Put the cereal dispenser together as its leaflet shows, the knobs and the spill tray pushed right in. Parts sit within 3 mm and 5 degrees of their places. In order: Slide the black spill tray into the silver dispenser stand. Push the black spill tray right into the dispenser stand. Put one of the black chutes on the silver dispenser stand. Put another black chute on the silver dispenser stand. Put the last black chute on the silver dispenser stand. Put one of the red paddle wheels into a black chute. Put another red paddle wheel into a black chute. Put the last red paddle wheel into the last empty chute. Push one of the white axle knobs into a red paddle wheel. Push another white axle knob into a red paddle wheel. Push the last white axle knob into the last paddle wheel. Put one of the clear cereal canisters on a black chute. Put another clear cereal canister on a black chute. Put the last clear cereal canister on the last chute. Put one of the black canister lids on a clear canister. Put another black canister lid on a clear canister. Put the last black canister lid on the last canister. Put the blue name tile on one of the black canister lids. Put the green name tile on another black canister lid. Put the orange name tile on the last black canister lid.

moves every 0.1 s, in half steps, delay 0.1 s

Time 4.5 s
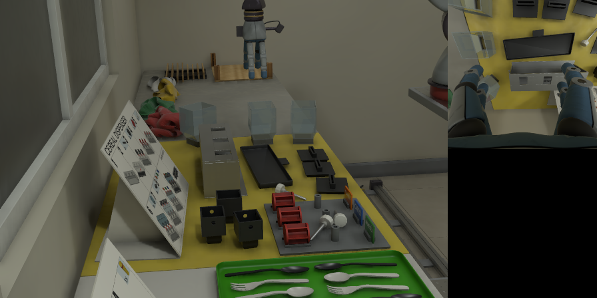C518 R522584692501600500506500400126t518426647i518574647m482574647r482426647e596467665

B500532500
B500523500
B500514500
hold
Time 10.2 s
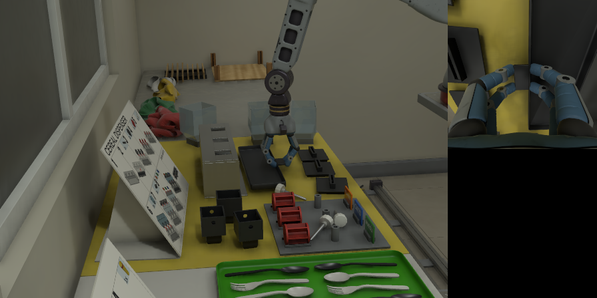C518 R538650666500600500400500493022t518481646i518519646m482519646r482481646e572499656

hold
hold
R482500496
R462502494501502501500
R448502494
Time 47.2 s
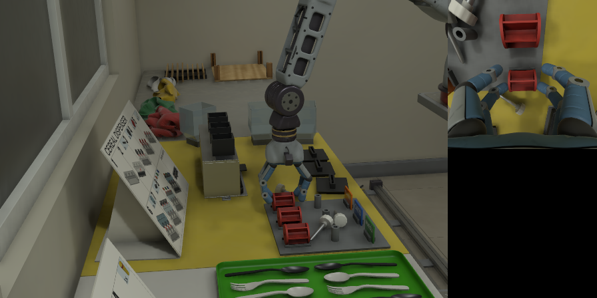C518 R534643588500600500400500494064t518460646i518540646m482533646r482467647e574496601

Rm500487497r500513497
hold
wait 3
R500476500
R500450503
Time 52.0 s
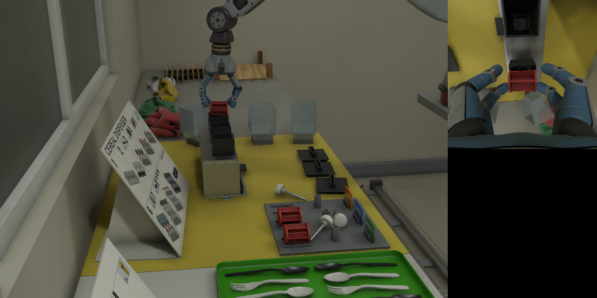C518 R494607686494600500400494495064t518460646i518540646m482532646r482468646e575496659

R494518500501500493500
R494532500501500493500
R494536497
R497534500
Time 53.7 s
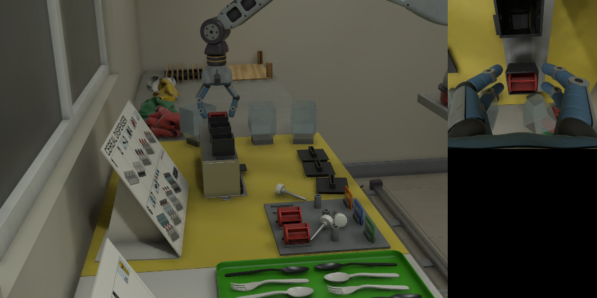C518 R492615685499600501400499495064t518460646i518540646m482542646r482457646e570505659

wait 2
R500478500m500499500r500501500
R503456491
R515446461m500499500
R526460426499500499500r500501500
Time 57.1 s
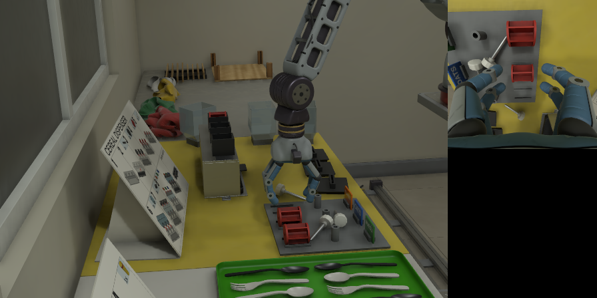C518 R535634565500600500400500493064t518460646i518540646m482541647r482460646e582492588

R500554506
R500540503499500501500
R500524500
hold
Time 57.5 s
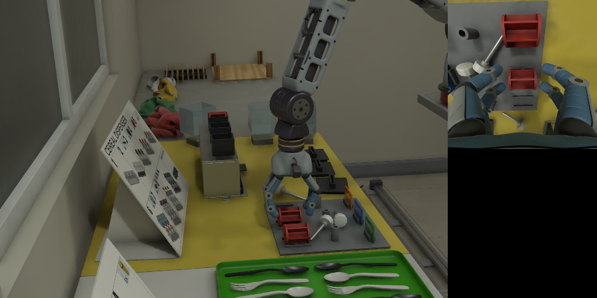C518 R535643566500600500400500493064t518460646i518540646m482541647r482460646e579498587

hold
hold
Rm500490500r500509500
Rm500489500r500510500
Rm500487498r500513498
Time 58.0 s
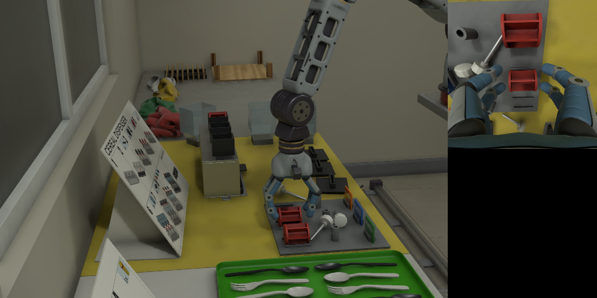C518 R535643566500600500400500493064t518460646i518540646m482539647r482461647e578499587

Rm500487498r500513498
Rm500487497r500513497
hold
hold
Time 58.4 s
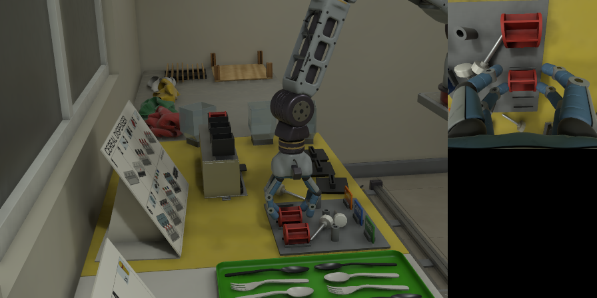C518 R535643566500600500400500493064t518460646i518540646m482532646r482468646e578499587

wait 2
R499476501
R497448503
R495412511
R489394523
R477388547
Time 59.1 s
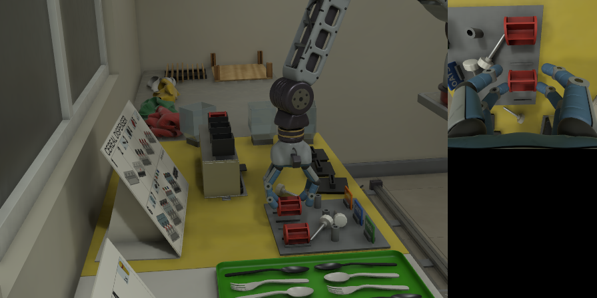C518 R535634567500600500400500493064t518460646i518540646m482532646r482468646e581492589

R466398570
R457420594
R453438607
R448458616
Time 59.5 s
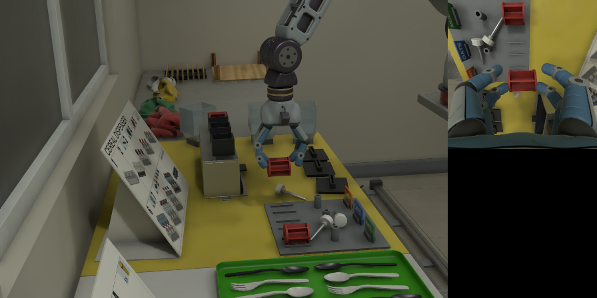C518 R529614580499600499400499493064t518460646i518540646m482532646r482468646e587479601

R446464620
R445470622
R445470622
R444470620501498501500
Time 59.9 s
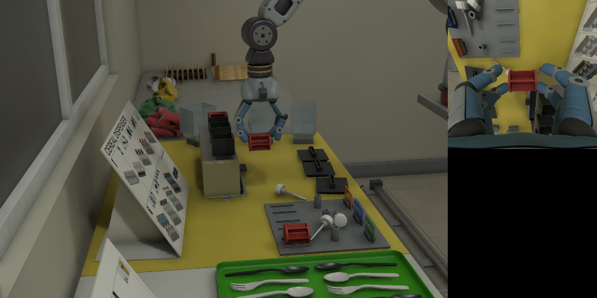C518 R520607601500600499400500493064t518460646i518540646m482532646r482468646e585477615

R445470622
R446470620
R446470620
R446470620
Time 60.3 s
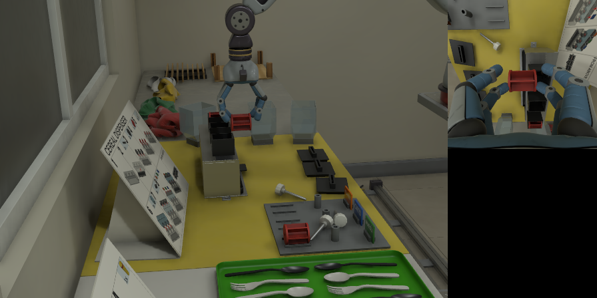C518 R507600628499600499400499492064t518460646i518540646m482532646r482468646e582478628

R446476617
R452502603501500501500
R462530583
R477544550
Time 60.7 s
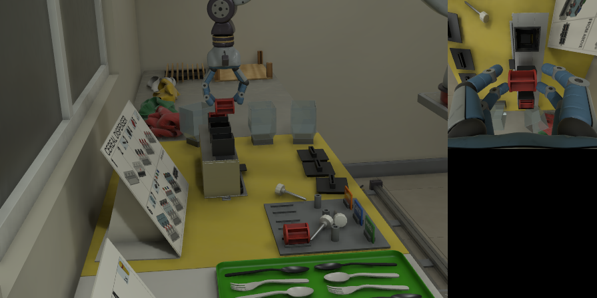C518 R497596651499600499400499493064t518460646i518540646m482532646r482468646e578485640

R491542521
R497526503
hold
hold
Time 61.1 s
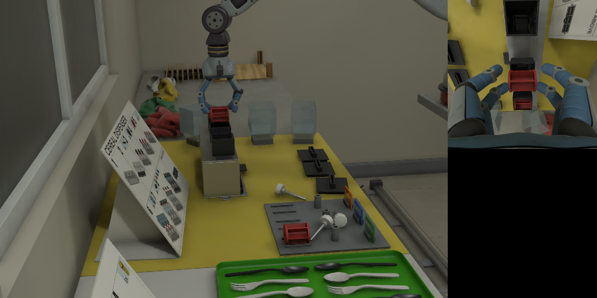C518 R494604658499600499400499492064t518460646i518540646m482532646r482468646e574491644

hold
R503500497500500506500
R504502498500500511500
R507502498499500516500
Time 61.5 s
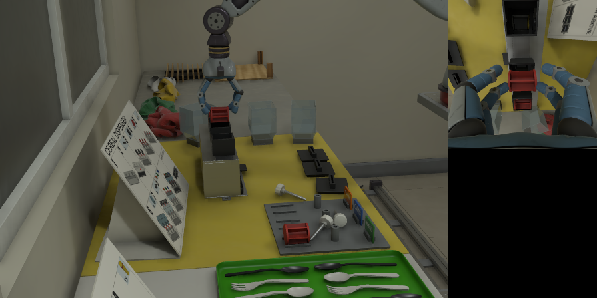C518 R494604658498600500400498493064t518460646i518540646m482532646r482468646e574491644

R506504500500500514500
R506506500499500510500
R503510500
R504510501
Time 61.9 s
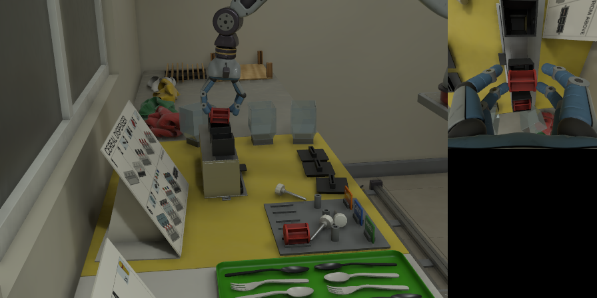C518 R495605658488599499401488493064t518460646i518540646m482532646r482468646e577486644

R506506500501500499500
R503504500501500496500
R499504499501500493500
R497506500500500492500
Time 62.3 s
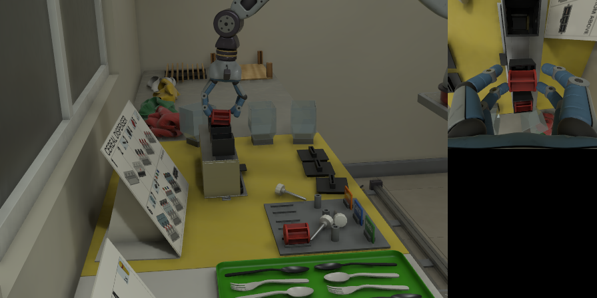C518 R496606658489599500401489493064t518460646i518540646m482532646r482468646e577487644

R496504499501500493500
R497504500501500493500
R496506499501500493500
R494518500501500493500
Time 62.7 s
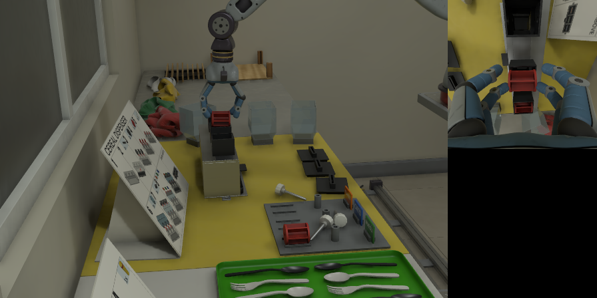C518 R495607658495600500400495492064t518460646i518540646m482532646r482468646e575490644

R493530499500500494500
R494538500
R497534500
R500520500
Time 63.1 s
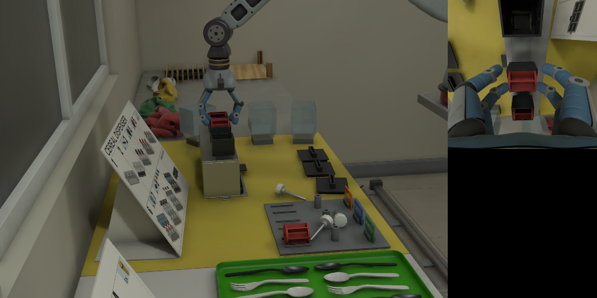C518 R494613658498600500400498492064t518460646i518540646m482532646r482468646e572495644

R500506500
hold
hold
R500500500m500511500r500489500
Rm500512500r500488500
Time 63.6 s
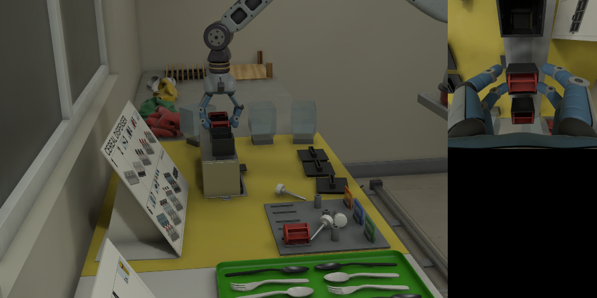C518 R494615658498600500400498492064t518460646i518540646m482532646r482468646e571497644

Rm500513501r500487501
Rm500507500r500493500
Rm500500499r500499500
Rm500497500r500503500
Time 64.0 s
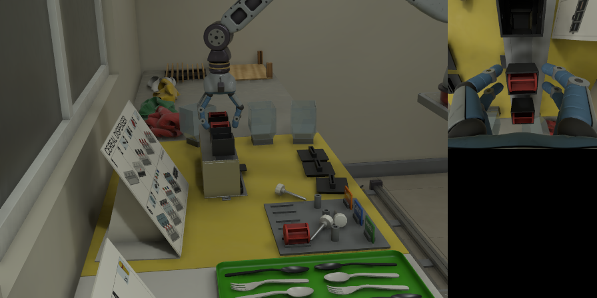C518 R494615658498600500400498492064t518460646i518540646m482545647r482455647e571497644

Rm500497500
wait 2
Rr500501500
R500488500t500501500i500498500m500498500r500502500
R501466499t500500501i500500501
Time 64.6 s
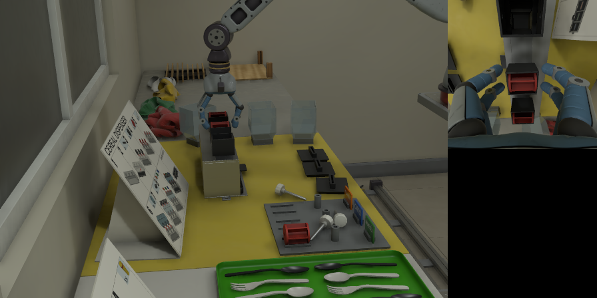C518 R494615658498600500400498492064t518460646i518540646m482542647r482458647e571497644

R508454477t500500501i500500501
R521460443t500499500i500501500
R533480407
R543500389
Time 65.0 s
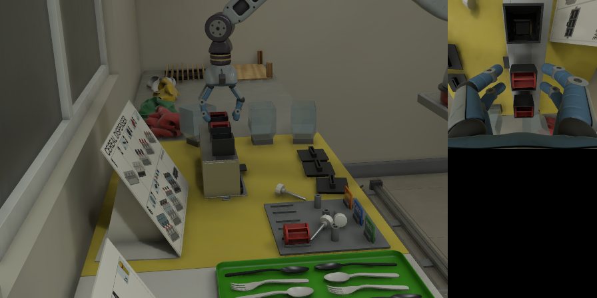C518 R496608653498600500400498492064t518460647i518540647m482540647r482460647e574491641

R545516380500502497500
R547520379t500501500
R545520377499500499500
R545518377
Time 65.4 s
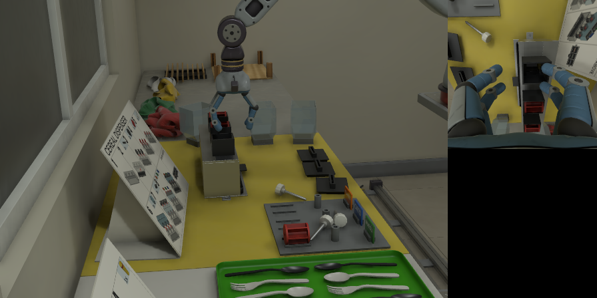C518 R505609629499600501400499493065t518459647i518540647m482540647r482460647e577485629

R545518377
R547520379
R547518379
R547518379
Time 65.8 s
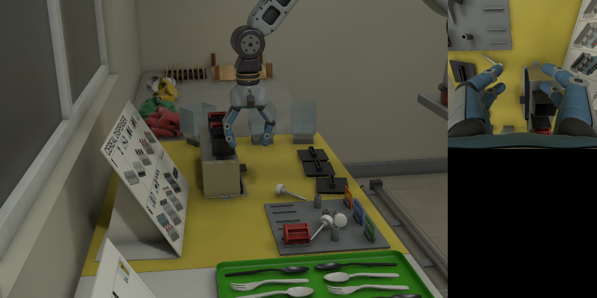C518 R514613605499600500400499493064t518460647i518540647m482540647r482460647e580483615

R545518377
R547520379499500499500
R547520379
R547518379
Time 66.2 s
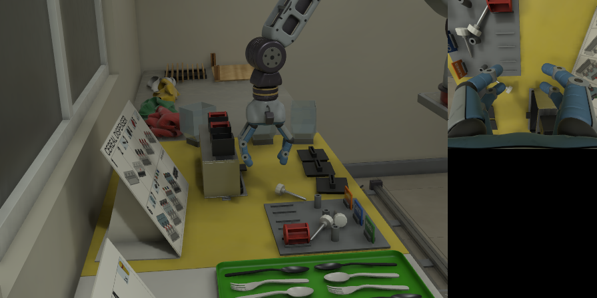C518 R523617580499600500400499493064t518460647i518540647m482540647r482460647e583483600

R545520377
R544522379
R541534393
R533554416499500499500
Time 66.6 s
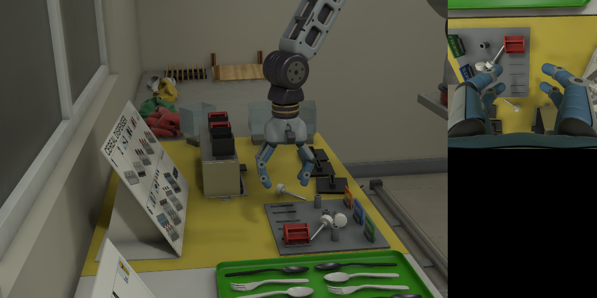C518 R532621555499600500400499493064t518460647i518540647m482540647r482460647e587487585

R520562447
R508556474
R504534493
R501516499
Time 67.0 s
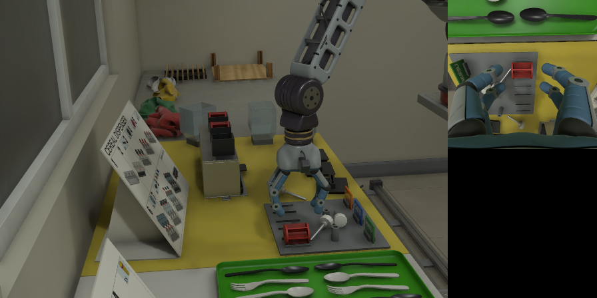C518 R537632543500600500400500493064t518460647i518540647m482540647r482460647e586496576

hold
R499500501
hold
hold
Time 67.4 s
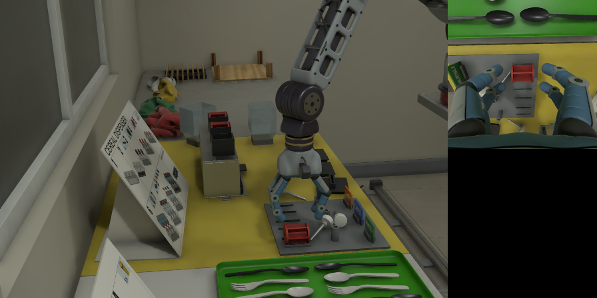C518 R537634543500600500400500493064t518460647i518540647m482540647r482460647e586497576

hold
R499522501
R500544503
R500554503
R501540501
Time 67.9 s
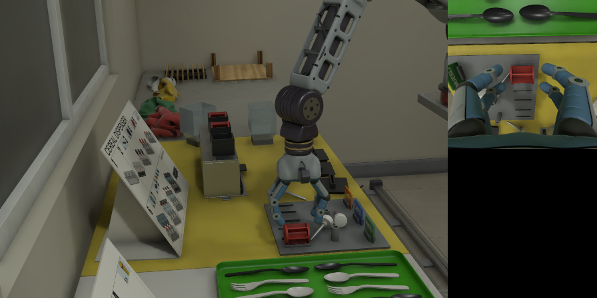C518 R536638543500600500400500493064t518460647i518540647m482540647r482460647e584500575

R500524500
hold
hold
hold
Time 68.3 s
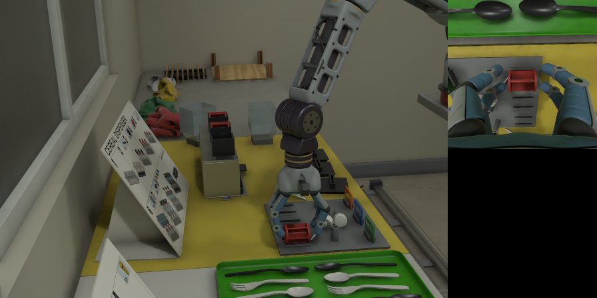C518 R537643543500600500400500493064t518460647i518540647m482540647r482460647e583504574

Rm500490500r500509500
Rm500489500r500511500
Rm500487498r500513498
Rm500487498r500513498
Rr500513498
Rm500487497r500513497
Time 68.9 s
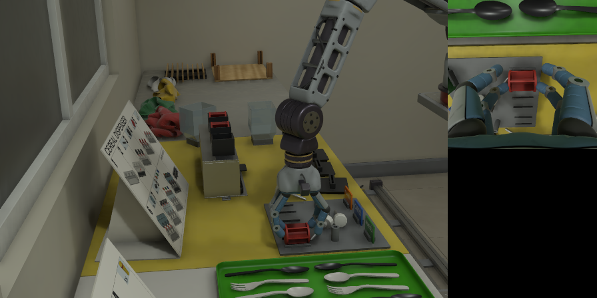C518 R537643543500600500400500493064t518460647i518540647m482532647r482468647e583504574

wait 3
R500478503
R497454509
R484434534
R468434566
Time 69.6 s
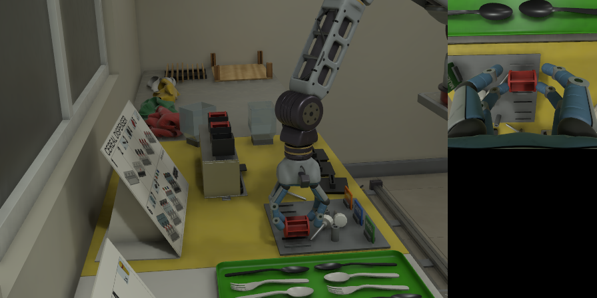C518 R536637544500600500400500493064t518460647i518540647m482532647r482468646e584501575

R453438593
R449446606
R446452612
R446452612
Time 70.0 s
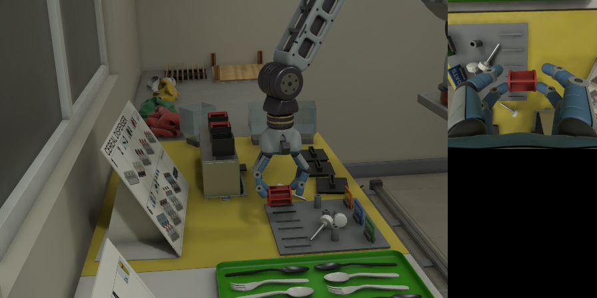C518 R528627560500600499400500493064t518460647i518540647m482532647r482468646e583491588

R446452612503500500500
R446452612
R446452612
R446454612
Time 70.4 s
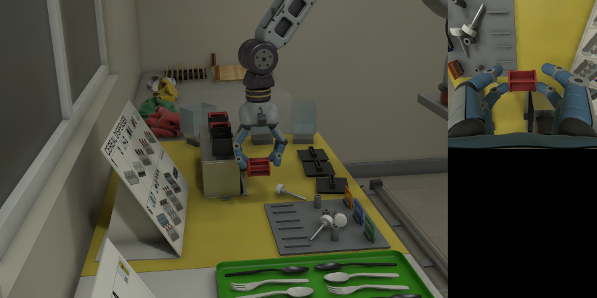C518 R517616586500600500400500493064t518460647i518540647m482532647r482468646e580486602

R445452610
R445452610
R448452610
R449456609
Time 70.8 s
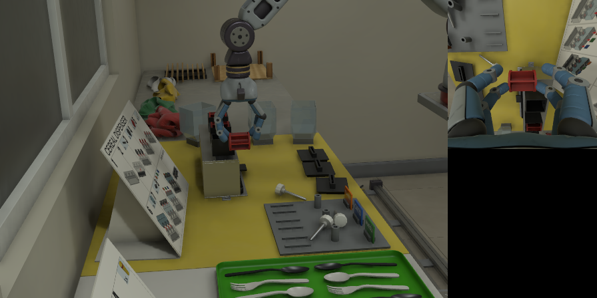C518 R507607605500600500400500493064t518460647i518540647m482532647r482468646e579484616

R450464602
R457480589
R473504557
R486522526
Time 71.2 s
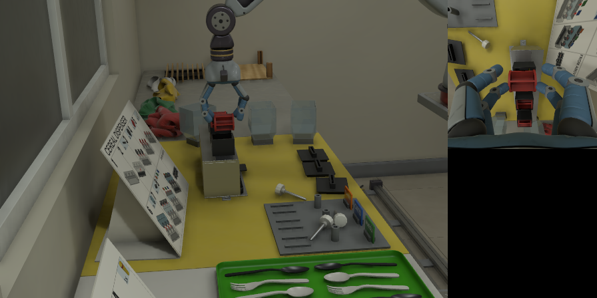C518 R497600628500600500400500493064t518460647i518540647m482532647r482468646e576486627

R496522504
R499510501
hold
hold
